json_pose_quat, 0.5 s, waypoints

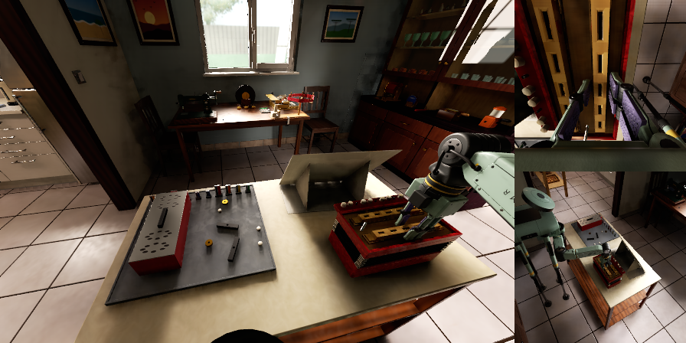R 489 -473 162, 0 0 -100, -100 -5 0, 29. Base. Camera 243 -11 571, 81 -11 -58, -13 -99 0
{"arm": {"position": [0.489, -0.473, 0.162], "rotation": [0.001, -0.725, 0.689, -0.001], "gripper": 0.029}, "base": [0.000, 0.000, 0.000]}

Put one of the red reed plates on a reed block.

{"arm": {"position": [0.514, -0.436, 0.202], "rotation": [0.001, -0.728, 0.686, -0.001], "gripper": 0.014}}
